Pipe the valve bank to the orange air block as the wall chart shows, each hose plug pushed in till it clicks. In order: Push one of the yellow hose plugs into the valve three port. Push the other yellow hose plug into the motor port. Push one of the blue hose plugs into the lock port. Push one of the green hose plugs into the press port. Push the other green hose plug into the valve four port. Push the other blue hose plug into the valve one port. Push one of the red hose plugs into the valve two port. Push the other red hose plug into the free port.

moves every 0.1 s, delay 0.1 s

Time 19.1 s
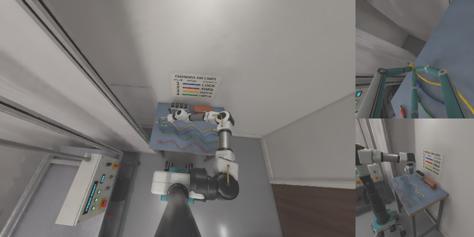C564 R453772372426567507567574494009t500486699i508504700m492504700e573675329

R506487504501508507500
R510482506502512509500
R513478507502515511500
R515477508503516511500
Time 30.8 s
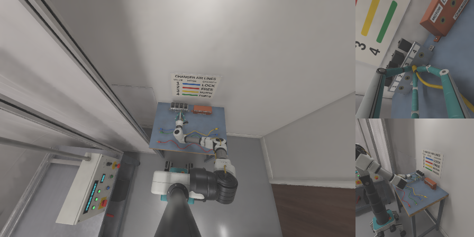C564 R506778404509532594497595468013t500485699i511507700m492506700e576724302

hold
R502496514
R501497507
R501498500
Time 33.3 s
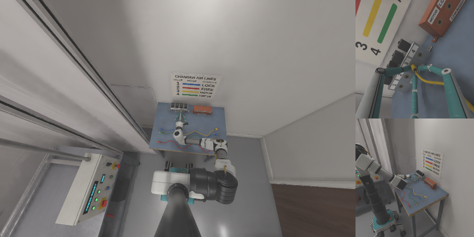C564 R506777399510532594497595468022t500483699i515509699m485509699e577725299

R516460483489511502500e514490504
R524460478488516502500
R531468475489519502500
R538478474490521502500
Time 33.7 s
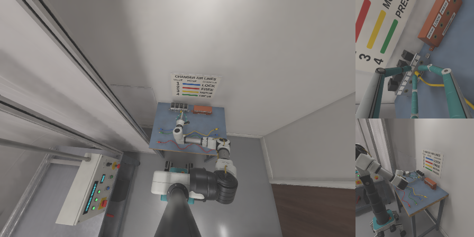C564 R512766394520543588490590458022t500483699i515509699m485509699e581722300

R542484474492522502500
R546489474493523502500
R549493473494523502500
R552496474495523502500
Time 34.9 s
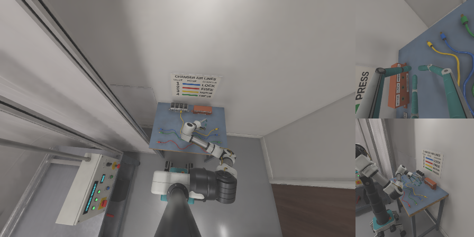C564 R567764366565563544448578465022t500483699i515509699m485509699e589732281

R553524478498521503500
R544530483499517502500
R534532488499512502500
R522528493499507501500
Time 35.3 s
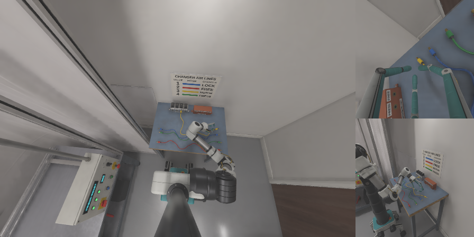C564 R584772358570566527438575476022t500483699i515509699m485509699e587738269

R513521497
R505512498500502500500
R501505499
hold
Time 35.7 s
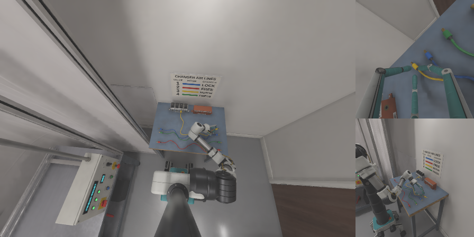C564 R589779357571567523437574479022t500483699i515509699m485509699e588739267

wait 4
R499498500
hold
hold
hold
R500500499t500502500i498499500m501499500
R502502500t500504499i495497499m505497499
R505506500t500517494i478487491m522487491
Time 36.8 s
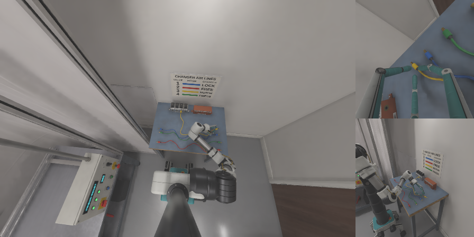C564 R589780357571567523437575479022t500483699i515509699m485509699e588739267

R507509501t500501500i499499500m501499500
R507511501t500511497i487492495m513493495
R506510501t500494503i507505503m493505503
R504508500m494504503
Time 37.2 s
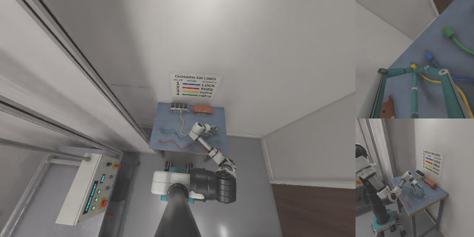C564 R591783358571567523437575479002t500491697i506503697m494503697e589739266

R502505500
hold
hold
hold
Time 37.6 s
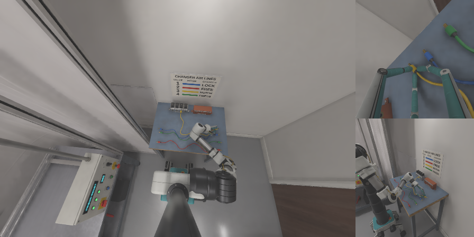C564 R593785358571567523437575479014t500486699i512507699m488507700e589739266

hold
Ri496497500m504498500
hold
hold
Ri497499500m503498499
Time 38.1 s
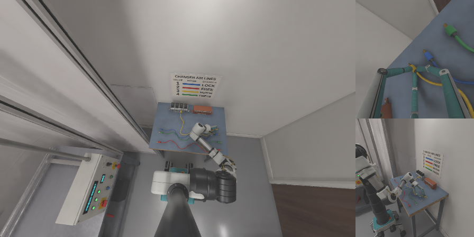C564 R593785358571567523437575479011t500486699i510505699m490505700e589739265

Ri495499500m505498499
Ri493498500m507497499
Ri492498499m508497498
Ri491499498m509497497
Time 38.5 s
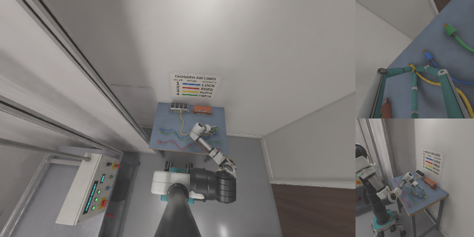C564 R593785358571567523437575479009t500486699i509504701m491504701e589739265

Ri490499496m510498496
hold
hold
R499496499
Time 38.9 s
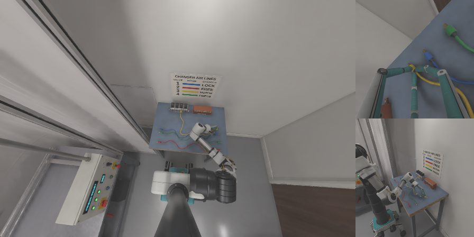C564 R593785358571567523437575479009t500486699i508504700m491504700e589739265

R499492499
R499485500
R499480501
R499475502
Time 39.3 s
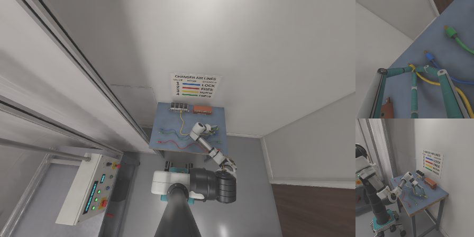C564 R593783358571567523437574479009t500486699i508504700m491504700e589739266

R500472503
R500474504
R500479504500500500500
R499487502
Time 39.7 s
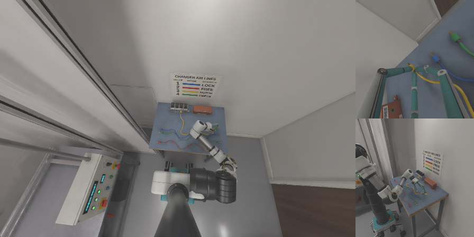C564 R593774359571567523437574479008t500486700i508504700m492503700e590737268

hold
hold
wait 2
R497494501501498499500
R495490504502496497500
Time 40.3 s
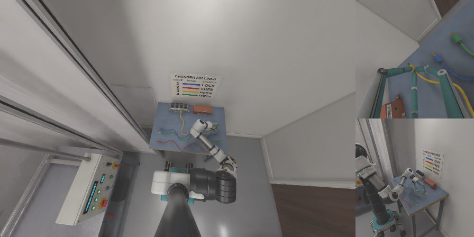C564 R593772360571567523436574479008t500486700i508504700m492503700e591737269

R491481508503492493500
R487475511504488490500
R482472513505485489500
R478473513505483490500
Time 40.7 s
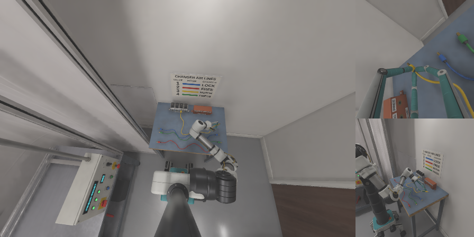C564 R591767363573562530443579477008t500486700i508504700m492503700e592736270

R475475512505482491500
R472478511505481492500
R468482510504480494500
R464486509504480496500
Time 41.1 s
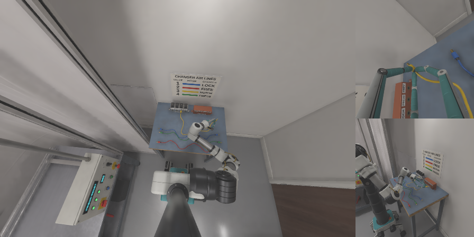C564 R583758368571552548457586471008t500486700i508504700m492503700e595734271

R461490508502479498500
R460495507501479499500
R460498506500479500500
R461501506499479501500
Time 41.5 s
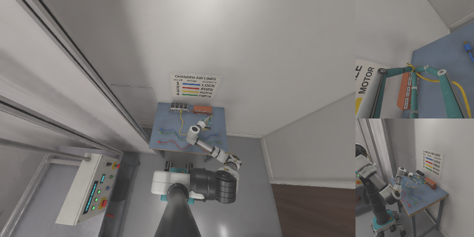C564 R570755373559548565468588465008t500486700i508504700m492503700e597732271

R464504506498479502500
R467506507496479502500
R471510507495480503500
R475513508493480503500
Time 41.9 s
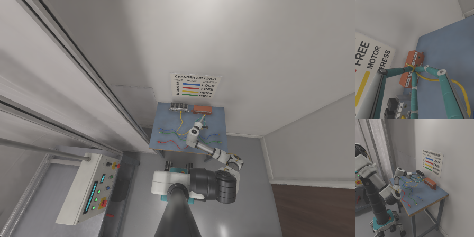C564 R557756376542550576476587456008t500486700i508504700m492503700e600731271

R479516509492481504500
R482519511490481504500
R486525515489482503500
R488530519489483503500
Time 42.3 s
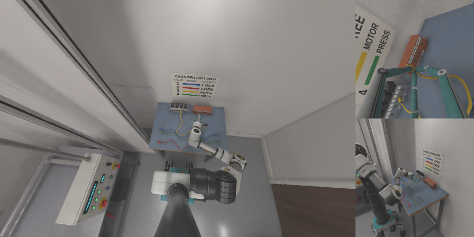C564 R549762380523558578484582444008t500486700i508504700m492504700e605727271

R491531522491487502500
R494529522494491502500
R496522518496494501500
R498514513
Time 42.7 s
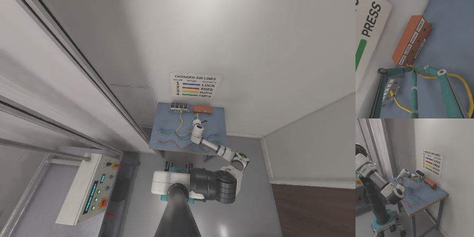C564 R544773386509567574492575434008t500486700i508504700m492504700e606724274

R499506507
hold
hold
R499499499
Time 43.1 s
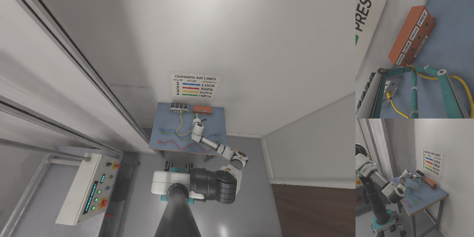C564 R544777390506568573494573432008t500486700i508504700m492504700e605724276

hold
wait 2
R499498502498504500500
R499497504495508500500
R498497507494509501500
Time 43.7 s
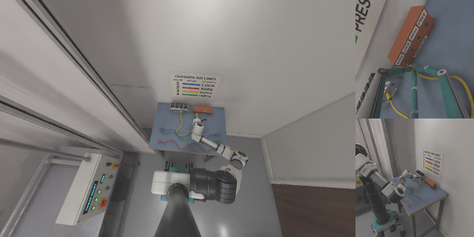C564 R544777390508569572492573432008t500486700i508504700m492504700e605724276

R498498507494508501500
R499498506496505500500
R499498506
R499498505
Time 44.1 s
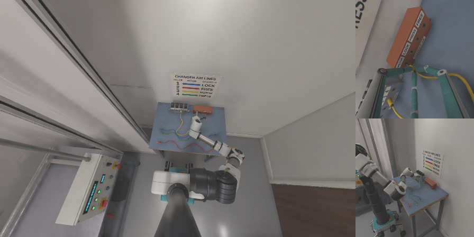C564 R545777392513573567486568428008t500486700i508504700m492504700e601725281

R499499505
R499499504
R499499503501500499500
R499499501505498497500
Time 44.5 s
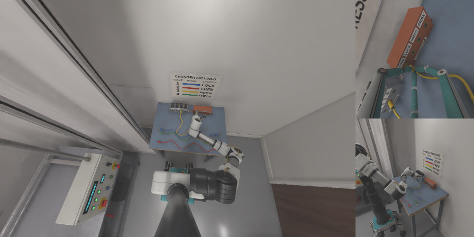C564 R545777394513573567486568428008t500486700i508504700m492504700e600724283

R498500498510497494500
R498501496512495492500
R498502496512495492500
R498501497512495493500
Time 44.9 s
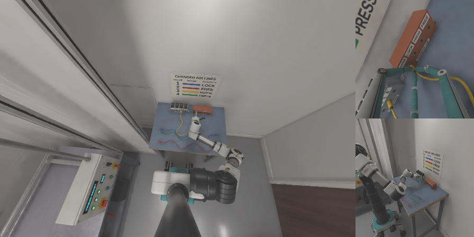C564 R545777394515566574493575435008t500486700i508504700m492504700e600726281

R498501497512496493500
R499502497514495491500
R498503497516495490500
R499503497514495491500
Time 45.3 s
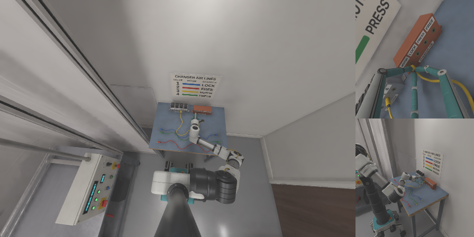C564 R545777394517553583503584446008t500486700i508504700m492504700e600727277

R498502497511496494500
hold
R499499499503499498500
hold
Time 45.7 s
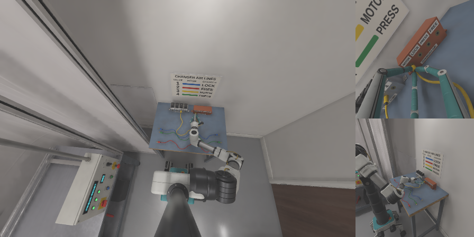C564 R544777394516542589511589456008t500486700i508504700m492504700e600729274

hold
hold
R499498501
R499498502
R499498504
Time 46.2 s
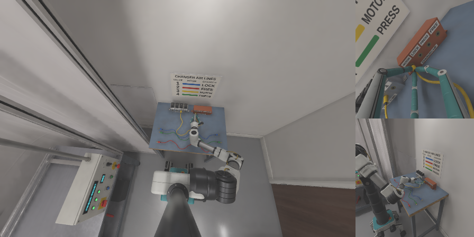C564 R544777394516541590512589457008t500486700i508504700m492504700e600729274

R500498505
R500498506
R500497506
hold
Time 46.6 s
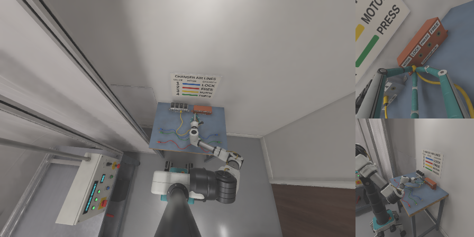C564 R544777395516542589512589456009t500486700i507506700m492505700e600729275

Ri500498499m501498500
Ri500496499
R499498502m502497499
Ri499497499
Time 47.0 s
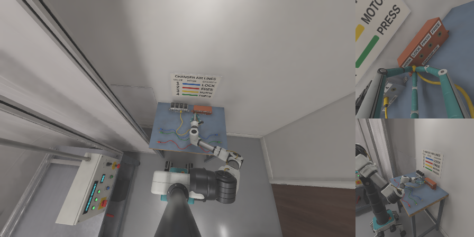C564 R544777396516542589512589456009t500486700i508504699m491505700e600729275

Ri498497499m504496498
R499499502502500500500i496498499m505497498
R499500501505499500500
R500502501509498499500
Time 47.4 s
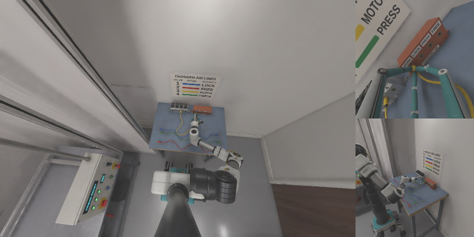C564 R544777396517541590512590457009t500486700i509503699m492504699e600729275

R500503501510498499500i497502501m501500500
R500503502509498499500i496503501
R499502504i495504501m502501500
R499501507i495503501m504500500
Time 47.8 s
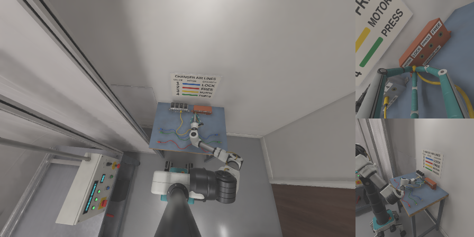C564 R545777396515532594514593466009t500486700i508504700m491505700e599730274

R500501511i494503500m505499499
R500500514m507498499
R500499517
R501499520i499499500m503498499
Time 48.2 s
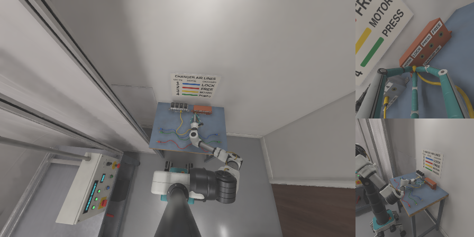C564 R544778398515531594514593467010t500486700i509505699m491506700e599730275

R501499521i498498501m504496498
R501499522i496497502m505493497
R501498521i493494503m508493496
Ri490492502m510492496
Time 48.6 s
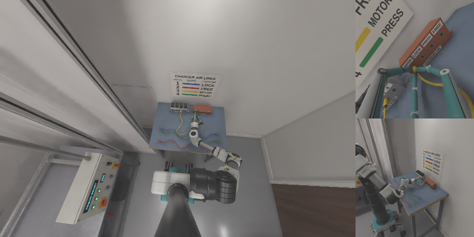C563 R544777400515532594514593466011t500486700i509506697m490504700e598730277

Ri489493501m512495497
R498502497
R498502489i503512498m494512505
R498503484i504517498m494512504
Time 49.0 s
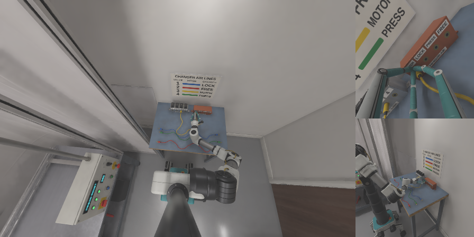C564 R545777402515530594514594468004t500487699i506498702m497497697e597730277

R498504480i502521497m493513503
R498504482i499520496m496514501
R498502489i492509495m502511499
Ri497492500m504501498
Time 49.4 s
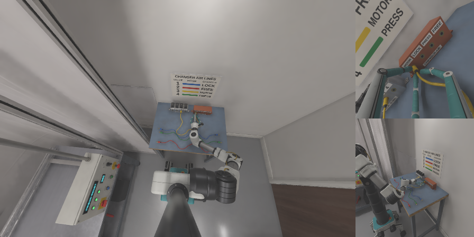C564 R545778397515530594514594468022t500486700i508521697m489512701e599730273

Ri499485503m504493499
Ri501486503m502491499
Ri500490502m501493500
Ri499489501m501494500
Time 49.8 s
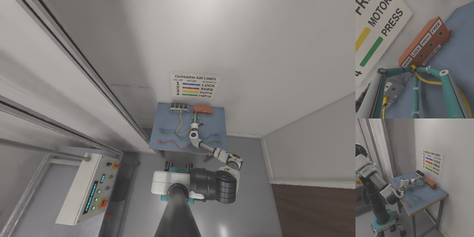C564 R545778396515531594514594467012t500486700i509507700m492507700e599730272

Rt500496500i504497500m496500500
Ri506504499m493505499
Ri507512497m491509499
Ri504508499m496504500
